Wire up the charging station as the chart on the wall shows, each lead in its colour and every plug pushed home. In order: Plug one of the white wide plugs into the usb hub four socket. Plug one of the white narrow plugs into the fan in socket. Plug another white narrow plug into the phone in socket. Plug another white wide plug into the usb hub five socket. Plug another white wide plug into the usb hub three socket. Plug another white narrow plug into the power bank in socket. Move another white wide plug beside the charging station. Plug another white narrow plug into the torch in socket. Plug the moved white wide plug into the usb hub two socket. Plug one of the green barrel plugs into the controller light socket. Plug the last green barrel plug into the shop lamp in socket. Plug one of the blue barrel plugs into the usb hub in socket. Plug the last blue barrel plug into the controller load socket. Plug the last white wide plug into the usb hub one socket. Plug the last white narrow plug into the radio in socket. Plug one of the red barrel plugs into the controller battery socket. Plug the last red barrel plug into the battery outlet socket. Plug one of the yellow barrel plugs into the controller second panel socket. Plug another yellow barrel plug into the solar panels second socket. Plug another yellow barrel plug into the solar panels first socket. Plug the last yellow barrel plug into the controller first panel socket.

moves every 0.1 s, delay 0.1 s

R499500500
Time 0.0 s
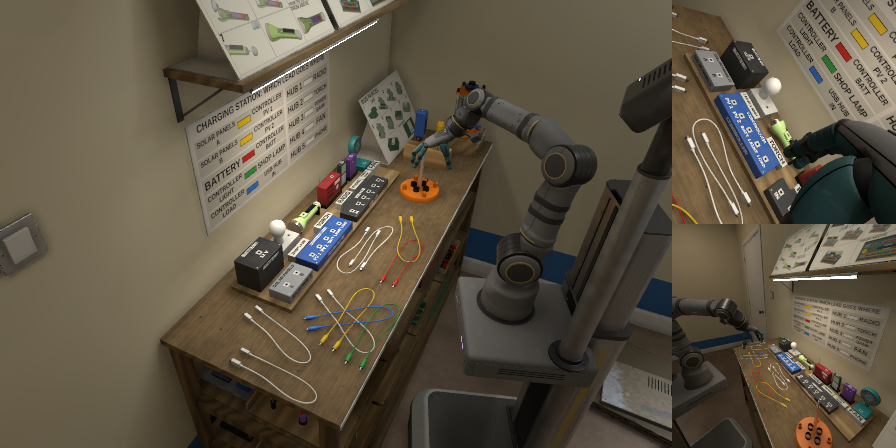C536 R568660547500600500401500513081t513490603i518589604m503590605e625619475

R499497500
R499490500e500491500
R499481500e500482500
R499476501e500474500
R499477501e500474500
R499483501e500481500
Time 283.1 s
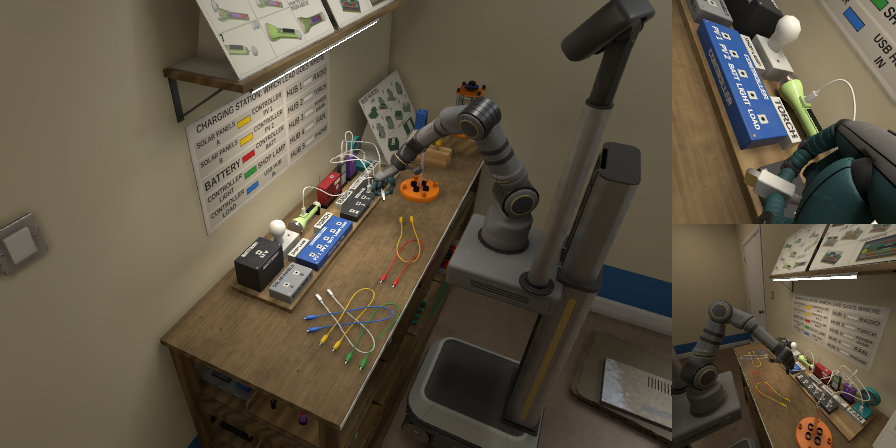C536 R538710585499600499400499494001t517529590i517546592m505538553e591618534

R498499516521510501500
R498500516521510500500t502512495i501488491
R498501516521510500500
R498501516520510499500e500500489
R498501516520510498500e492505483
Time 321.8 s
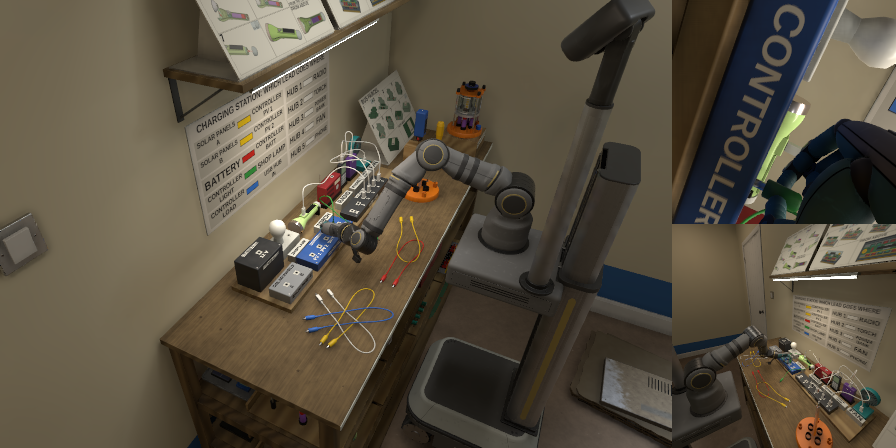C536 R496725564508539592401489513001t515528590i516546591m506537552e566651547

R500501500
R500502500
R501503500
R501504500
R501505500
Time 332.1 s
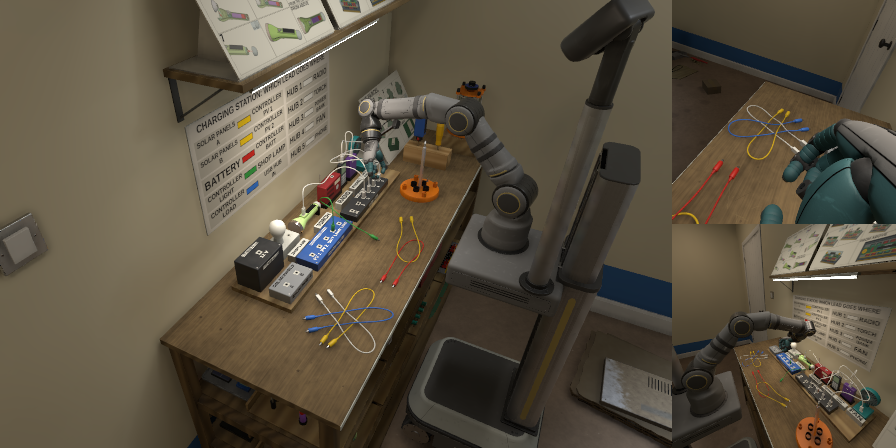C536 R534681566542587473445500416013t514521590i514557591m505537562e589627557

R496511503
R490523505
R483540509
R478551511
R476559513
R477562512
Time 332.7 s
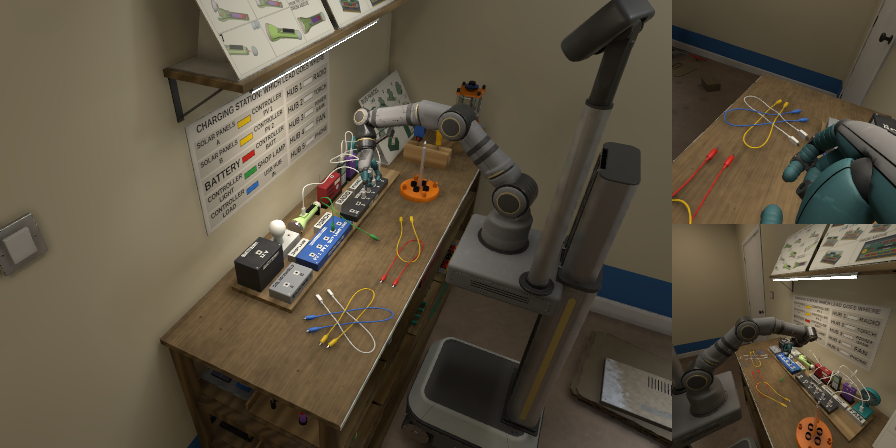C536 R530692569542586473445500416013t514521590i514557591m505537562e584634561

R481564511
R485564508
R491559506
R496551503
R499539501
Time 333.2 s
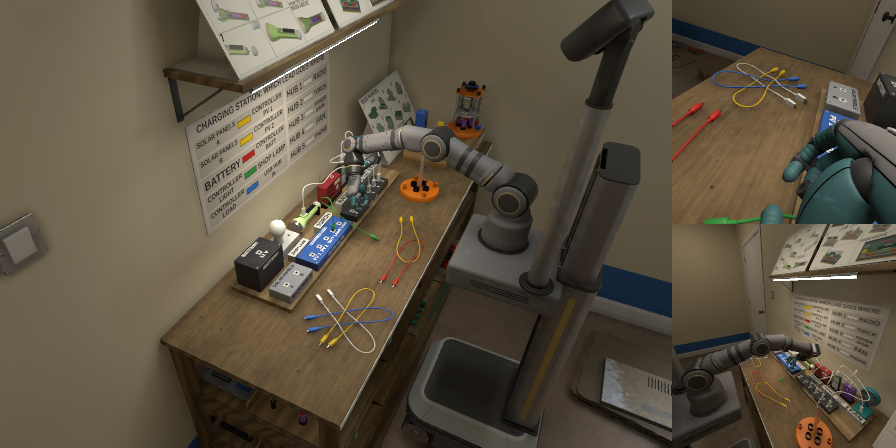C536 R522718573542586472445500416013t514521590i514557591m505537562e575655567

R500528500
R500516500
hold
hold
hold
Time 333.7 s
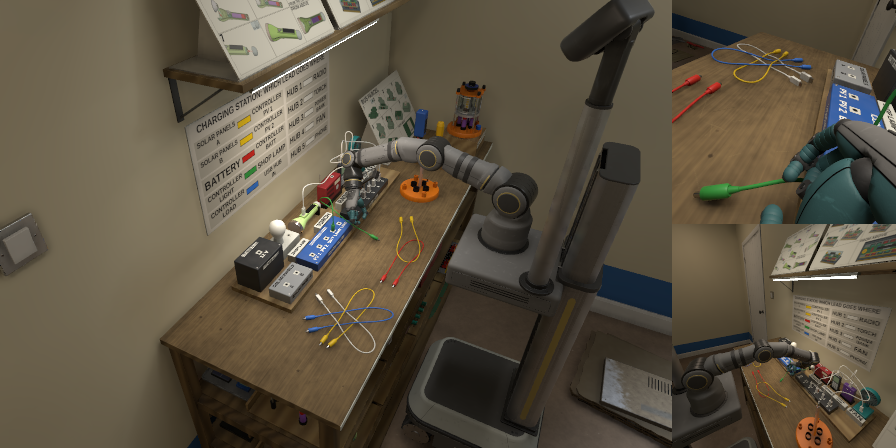C536 R521730573542587473445500416013t514521590i514557591m505537562e574662568

hold
R504502497500496500500
R509506493500492500500
R515510487500486500500
R519514484500483500500
R520516482500481500500
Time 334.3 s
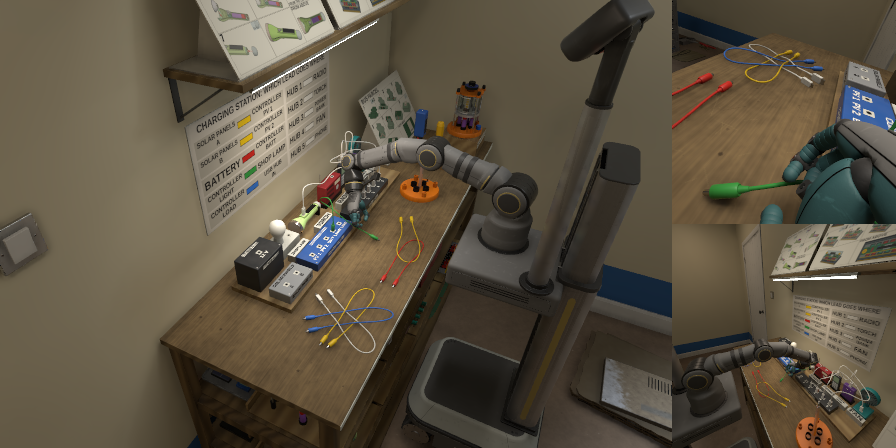C536 R524732571544587476451500413013t514521590i514557591m505537562e573661567

R520517482500482500500
R517520486500486500500
R512522491500491500500
R507519496e494509496
R503513499
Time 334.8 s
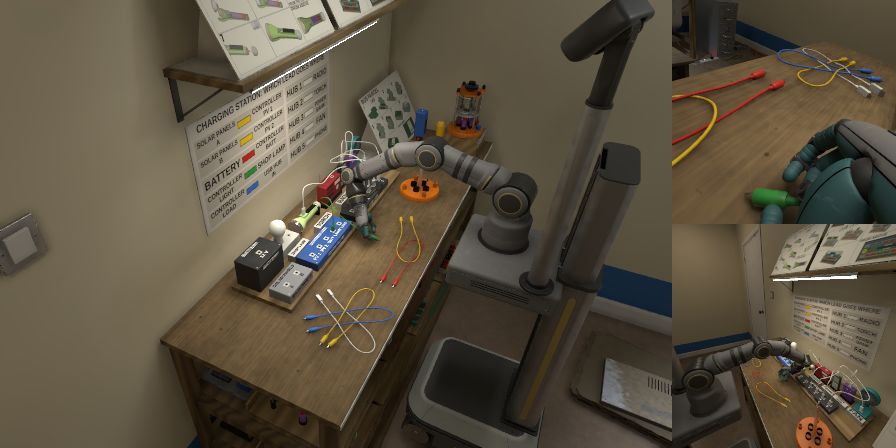C536 R531740565548587486472500404013t514521590i514557591m505537562e571660564

R501507500
hold
hold
hold
hold
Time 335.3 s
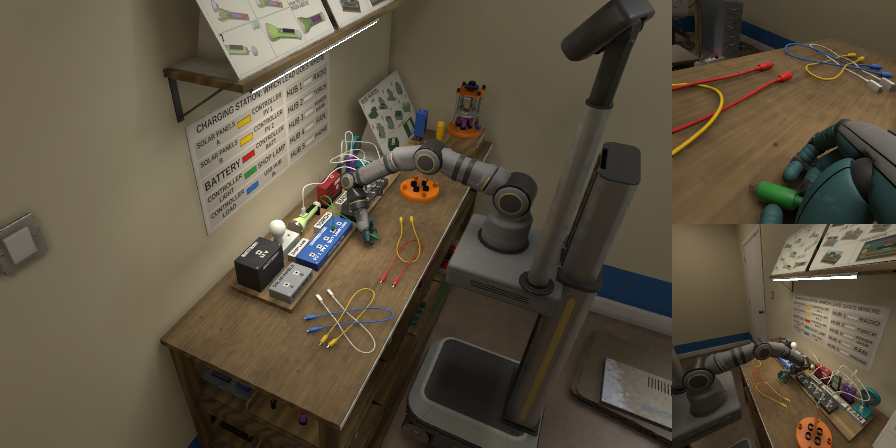C536 R532743564548587487474500404013t515521590i514557591m505537562e570662563

Rt499501500
hold
hold
Ri500500501
R501499500
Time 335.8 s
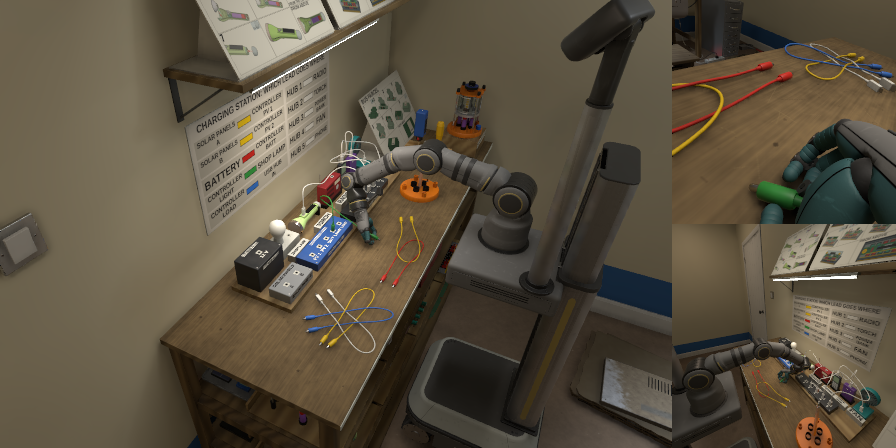C536 R532743564548587487474500403013t514521590i514557591m505537562e570662563

R501495500
R501493502
R500494505
R500498507
R501503505i500500499
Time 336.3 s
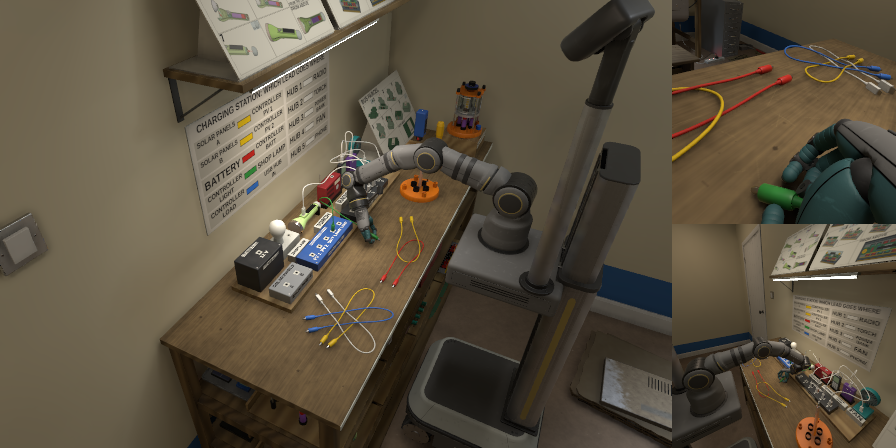C536 R532742565548587487474500404013t514522590i514557592m505537562e571660563

R501506503
hold
R500503501
hold
Rt501499500
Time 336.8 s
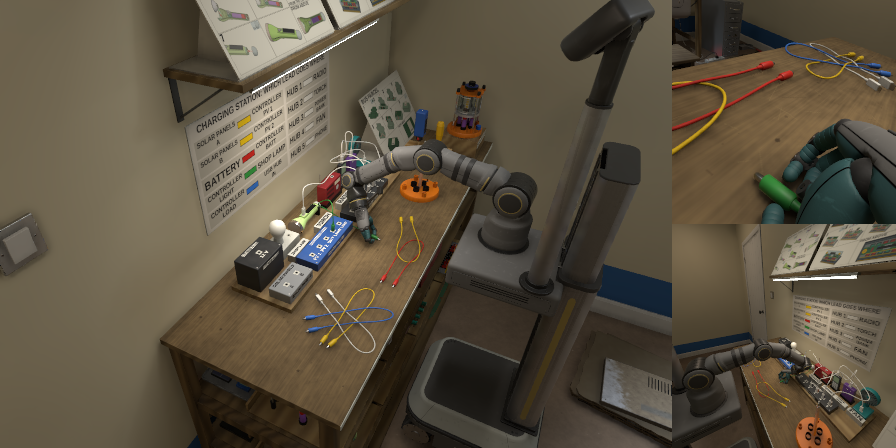C536 R532743566548587487474500404012t514522590i514557591m505537562e571662564

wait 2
Rt500503501i500497501
Rt500504501i500496501
Rt500504500
Rt500503500i501495500
Ri501495500
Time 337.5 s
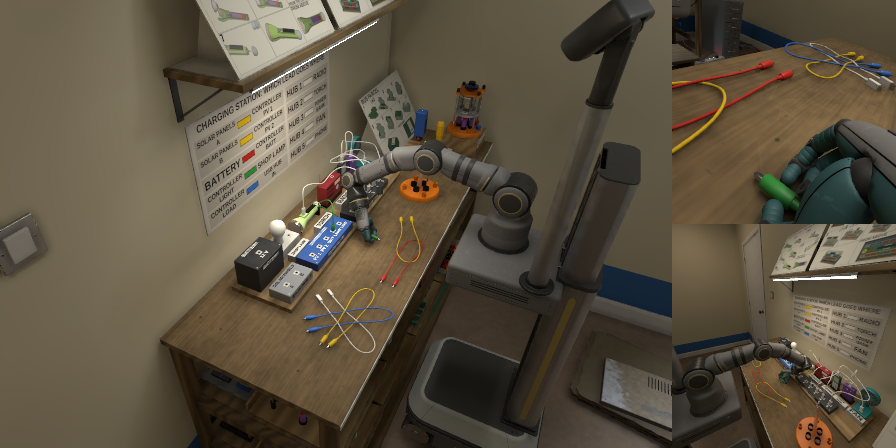C536 R532743566548587487474500404008t515525591i515554592m505537562e571663564

Rt500502500i501495500
Rt499502500i500495500
Rt500499499i500499499
Rt500504498i501495497m500500499
Rt501509495i502492494m500500497
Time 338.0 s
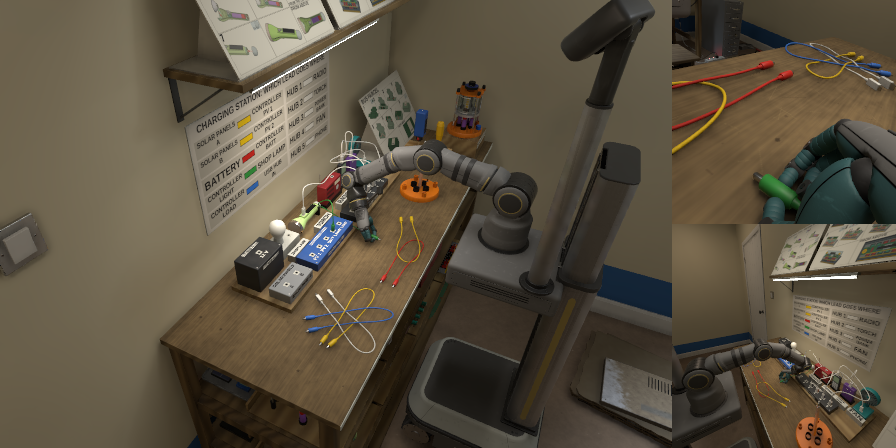C536 R532743566548587487474500404004t515526590i515549592m505537562e571663564

Ri501492496
Rt500508497i501493497m500500497
Rm500500497
R500499500
Rm500500497
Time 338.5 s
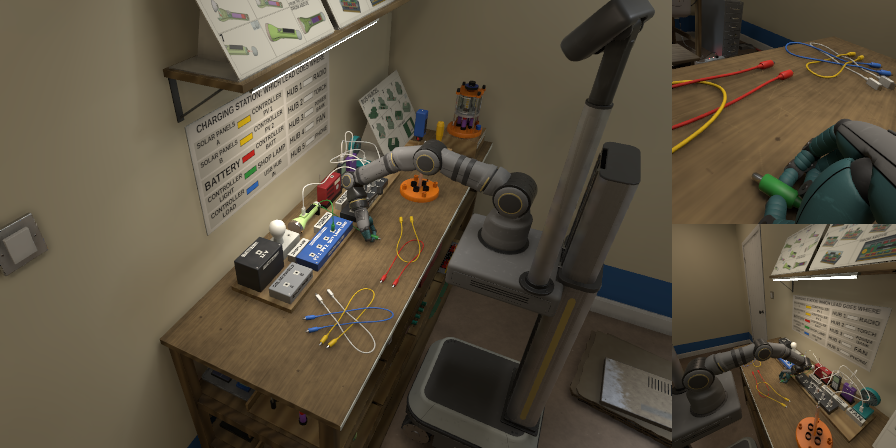C536 R532743566548587487474500404002t515528590i516547591m506537558e571663564

R500497500t501505498i501495498
R500493500t501504498i501496498m500500498
R500485500m500500498
R500478500m500500498
R500469500m500500498
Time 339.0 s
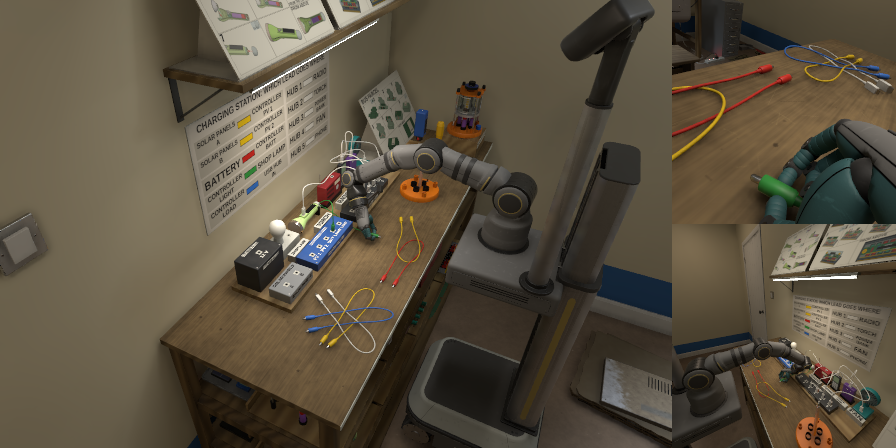C536 R532740566548587487474500404002t515528590i516547591m506537555e571661564

R501465501
R501466500
R501474500t501505498i500495497m500501499
R500484500t501506498
Rt501504499i500496498
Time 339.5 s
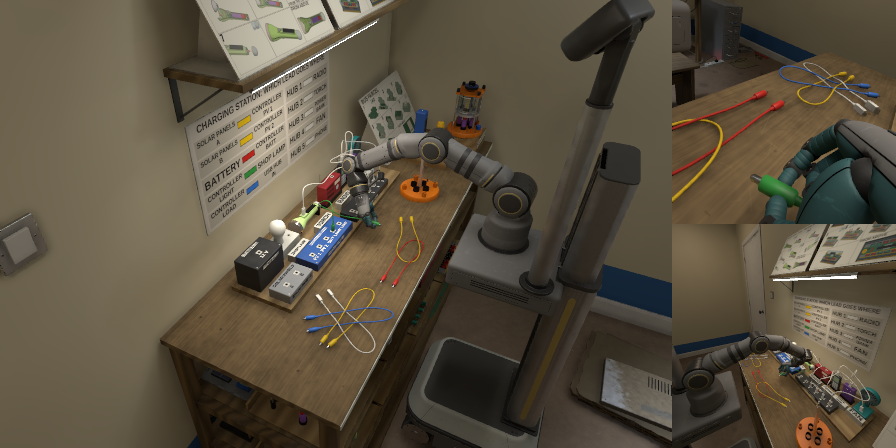C536 R532728566548587487474500404002t515528589i516547591m506537553e573652563

hold
hold
hold
R498493497501499503500t501506499i501494498
R496486493502499508500
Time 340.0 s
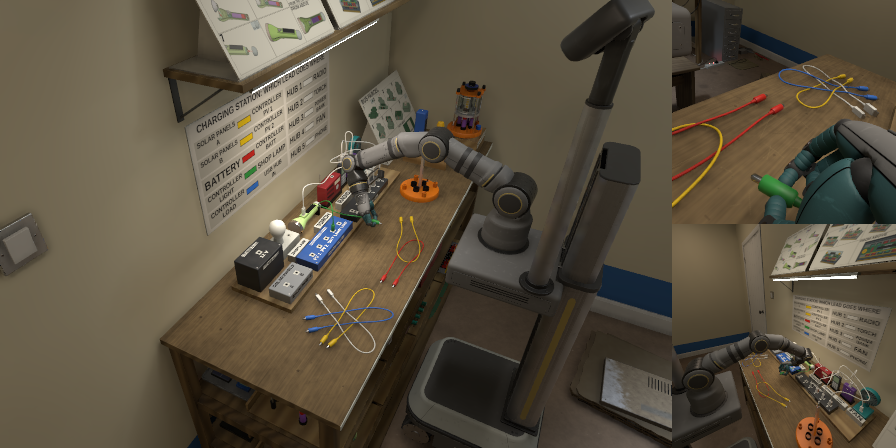C536 R532727566548587487474500404003t515527590i515547591m506538553e573651562

R492475487504498514500
R490468483506498518500
R489464481507497520500
R489463480507497521500
R488463480507497521500
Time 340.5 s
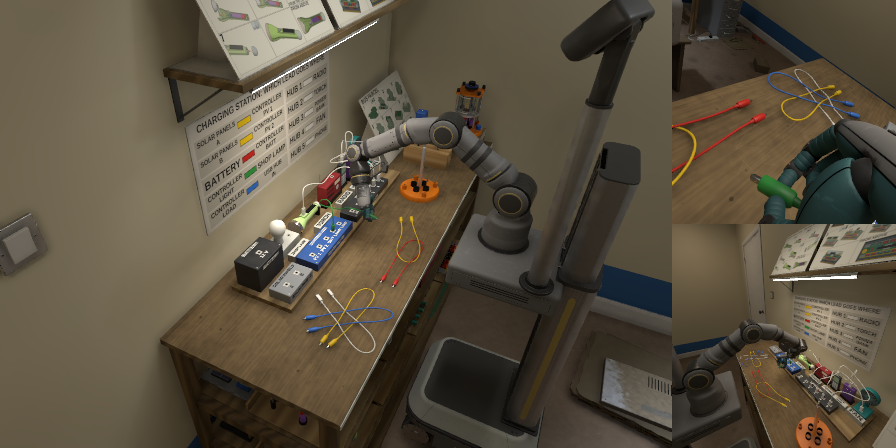C536 R528716560528596495476502403003t515528591i515547592m506538553e579638558

R488463481506497521500
R486464481506496521500
R484467483506496521500
R479472485506496522500
R473478488506497522500
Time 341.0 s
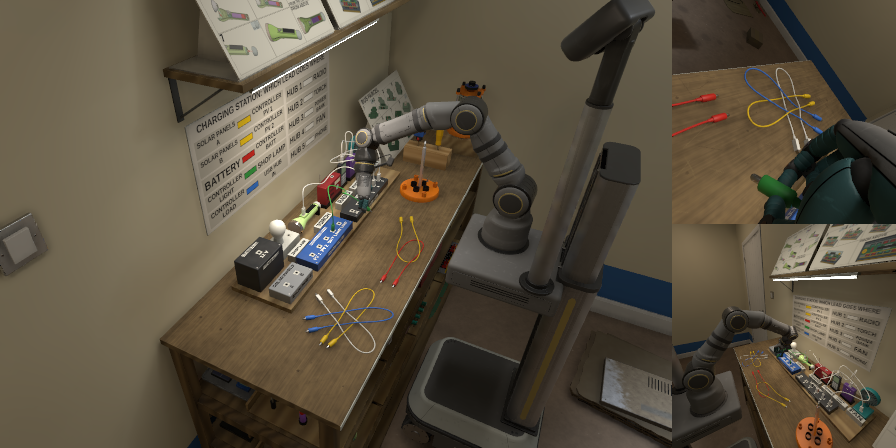C536 R521702553498600506480505402003t515528591i515547592m506538553e589623550

R465485492505497522500
R459491496505496522500
R453497498505496522500t501507497i501493496
R451500500505496522500t501508496i502492495
R449501501505496522500t501509495i502491494e482514504
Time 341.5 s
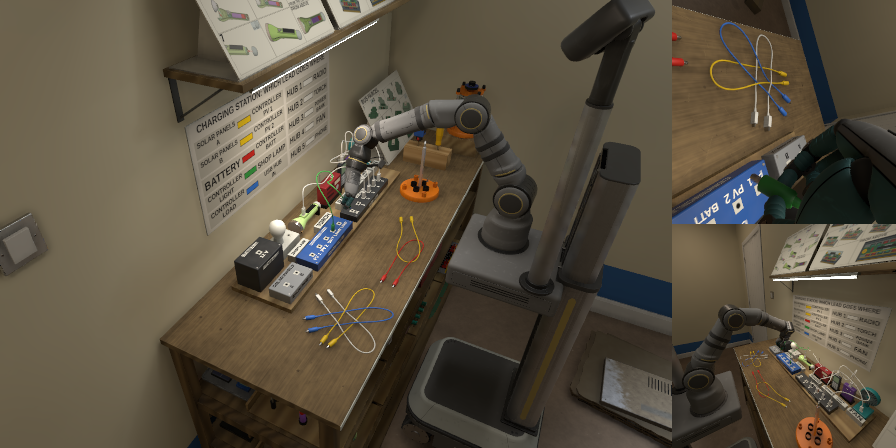C536 R504697550466593512484507402002t515528591i515547592m506538553e591621548

R448502502505496522500t501510495i502490494
R448502501505495522500t502511495i502489493
R448503501505495523500t502511495i502488493
R448504501505495523500
R448507502504496523500
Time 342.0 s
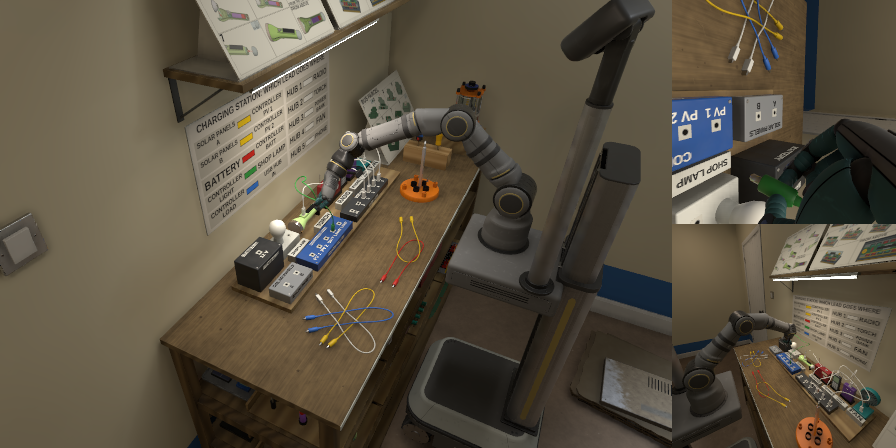C536 R481697550439577515488510401002t515528590i516547592m506538552e583629551

R450518504503496520500
R453529506503497517500
R464538507502498512500
R476540507501499507500
R487534505
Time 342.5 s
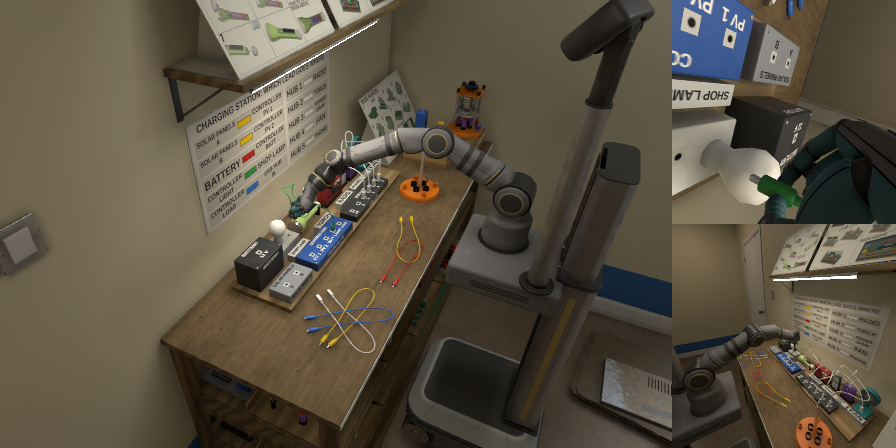C536 R461706552421560515490512401002t515528590i516547592m506538553e573645556

R493526504
R496515503t501508497i501492495
R499507502t501504499i501495497
hold
Rt501505498
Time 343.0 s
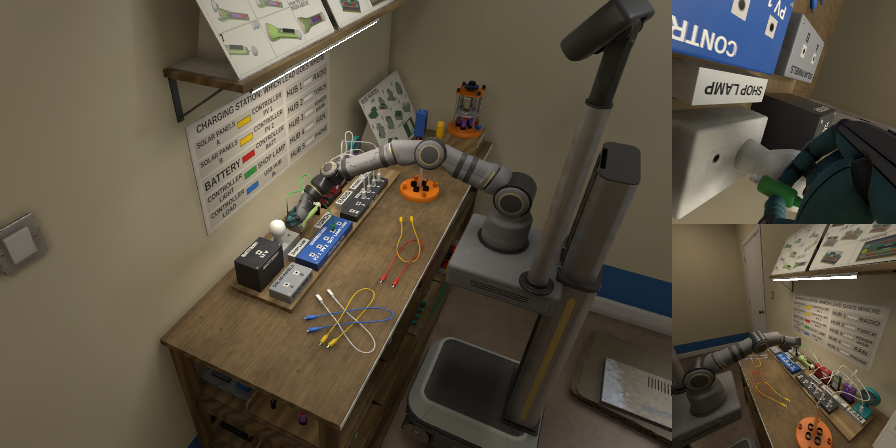C536 R459715553420558515491512401002t515528590i515547592m506538552e569655557

hold
hold
hold
hold
hold
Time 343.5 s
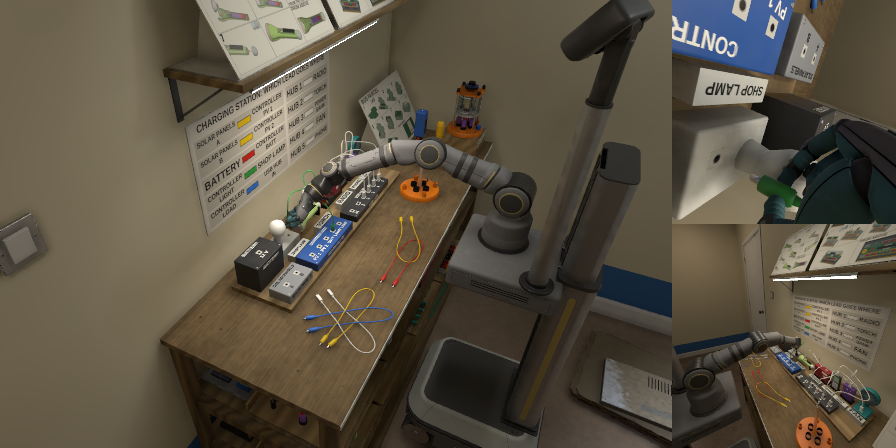C536 R459715553420558515490512401002t515528590i516547592m506538553e569655557

hold
hold
R503509502499500501500
R505517503498500501500
R504520503498500501500
R502515502
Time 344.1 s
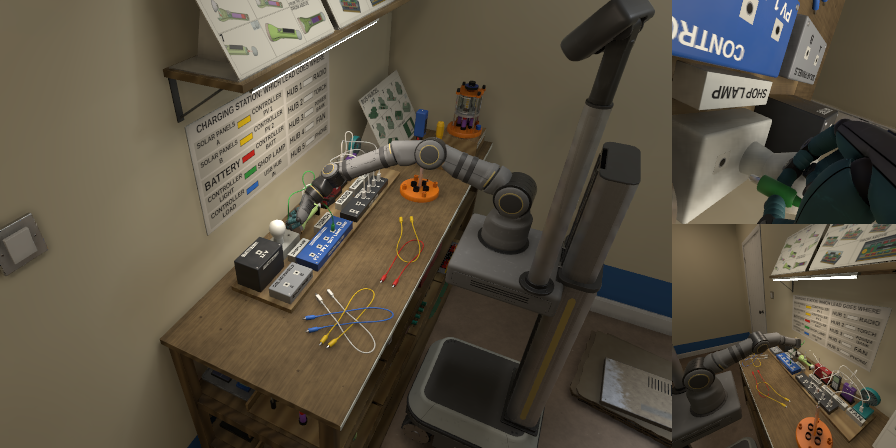C536 R459717553420558514490511401002t515528590i516547592m506538552e569656558

hold
hold
hold
hold
hold
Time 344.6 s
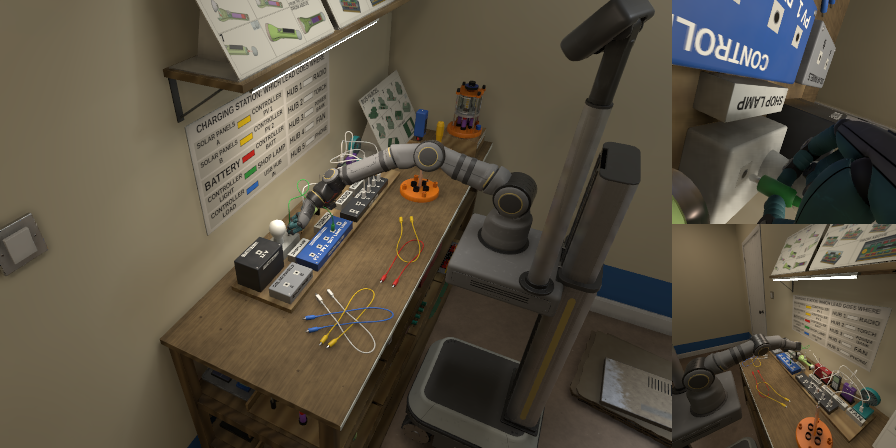C536 R460721554419558514490510401002t515528590i516547592m506538553e569659559

R499502500
R498503500499500501500
R498504500
R498502499
R498502499
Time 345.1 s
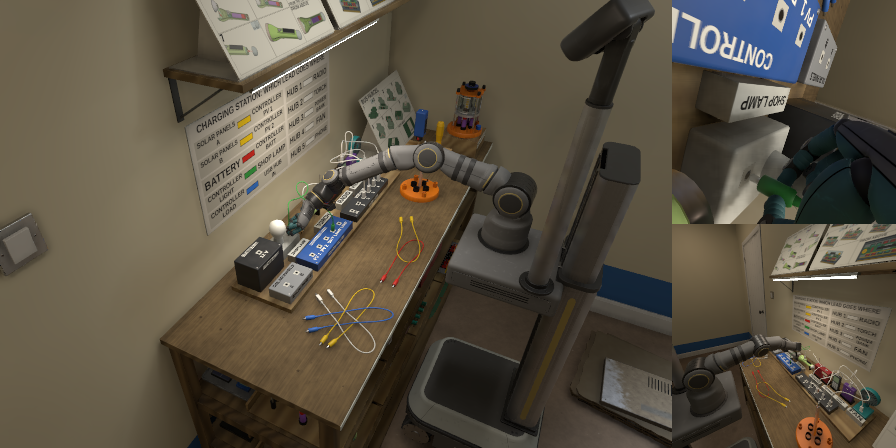C536 R459722554419557513490510401002t515528590i516547592m506538553e569660559

R498502499
R499502499
R500502500
R501502501
R502503501
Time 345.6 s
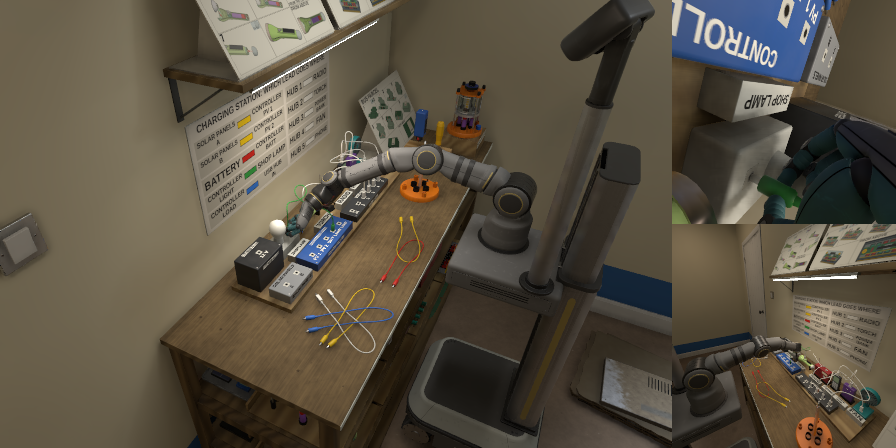C536 R458723553419557513490509401002t515528590i516547592m506538552e568661559

Ri501494496
R501502501t502507497i501492495
Rt502508497i501491495
Rt502510496i502490494
Rt502511496
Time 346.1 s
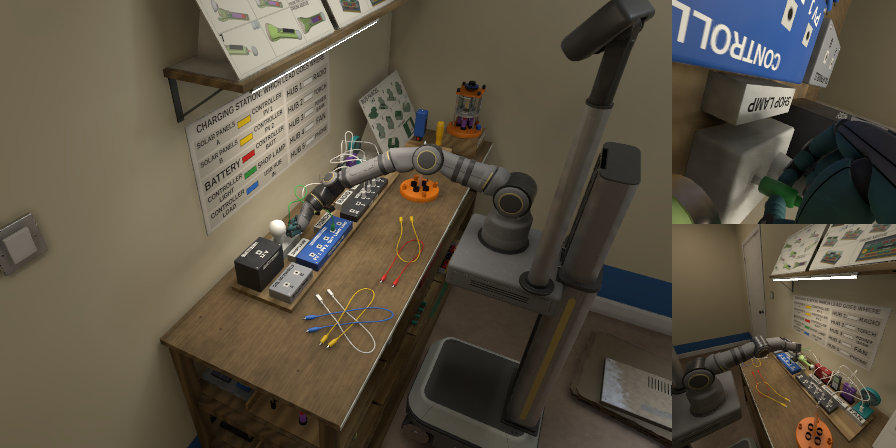C536 R459723553419557513490509401002t515528590i515547591m506538552e568661559

Rt502512495i502489493
Rt503518490i504484488m500500501
R500503501t503522486i505480484
R501504502i504479482
R501505502t503522487
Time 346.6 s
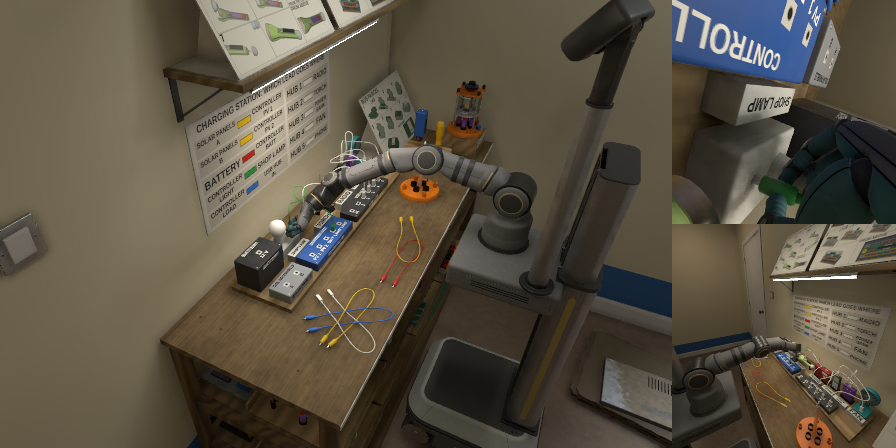C536 R458723553419557513490509401000t515529589i516547591m506538553e568662559

R501506502m500500499
R501507502t504521487
R501507502
hold
hold
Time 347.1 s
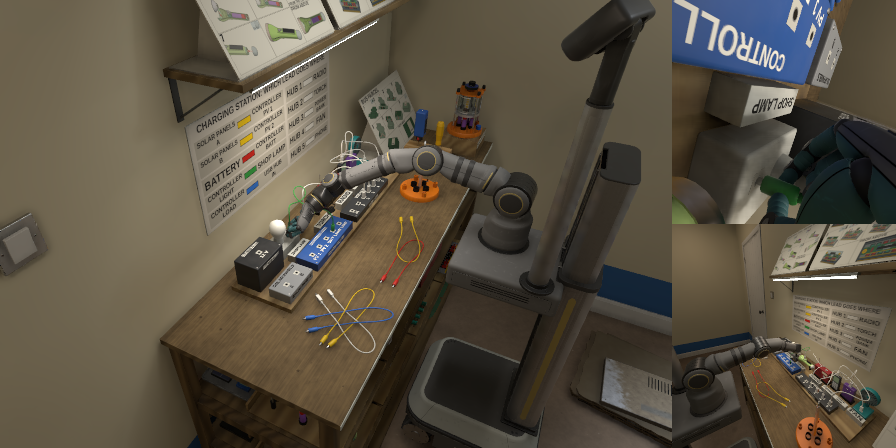C536 R459724553419557513490509401000t515530589i516547591m506538552e568662559

R501507503
R500509504
R500510504
R500510504
R501510504
hold
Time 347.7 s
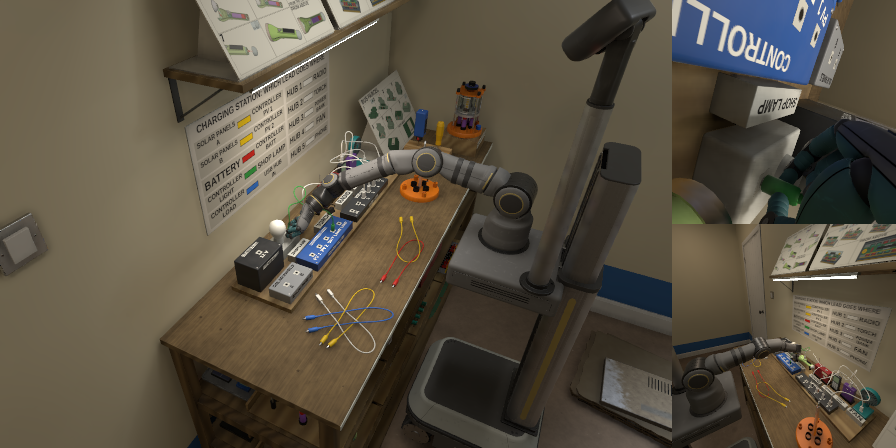C536 R458725553419557513490509401000t515530589i515547591m506538552e568664559

hold
R501504503
R501502502
R501500502
R501499501
R501498502
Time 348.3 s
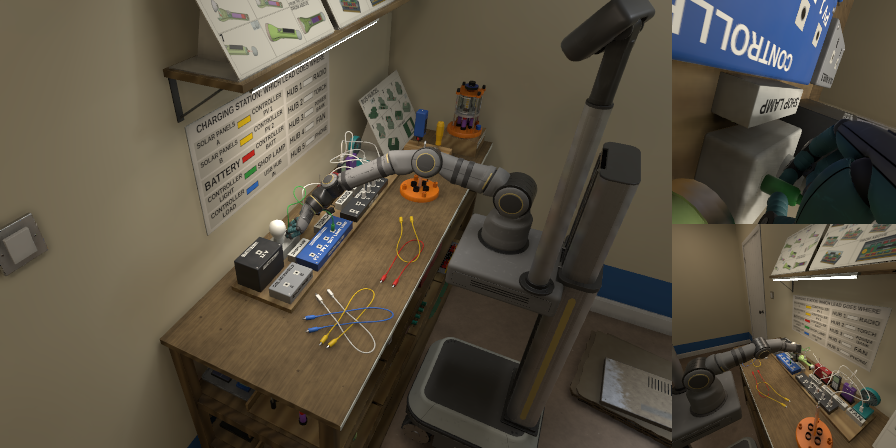C536 R458725554419557513490509401000t515530589i516547591m506538552e568664559

R501498502
hold
hold
R501500502t501511494i502487492
R501502502t499500500i500499500
Rt500499500i500501500
